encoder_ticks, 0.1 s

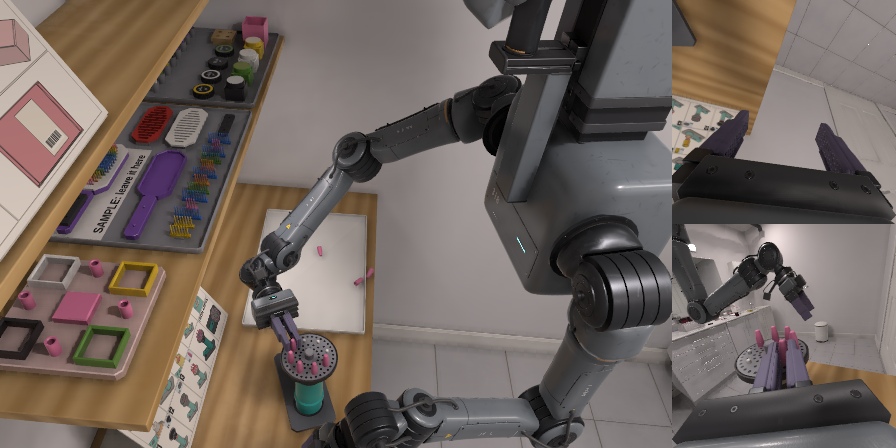R joints 57 22 -104 52 10 75 -120, 489 7 212, -32 95 3, 95 32 1, 13. L joints -5 0 6 119 5 -86 -10, 479 301 203, 48 6 -88, -2 100 6, 94. Torso joints 725. Base. Camera 514 698 1175, -11 -73 -67, -99 12 4
2701,2294,860,2643,2167,2904,681,13,1988,2047,2114,3407,2099,1075,1933,94,725,0,0,2048

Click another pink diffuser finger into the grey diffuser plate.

2714,2304,848,2665,2163,2886,684,0,1988,2048,2113,3408,2099,1073,1933,94,724,0,0,2048
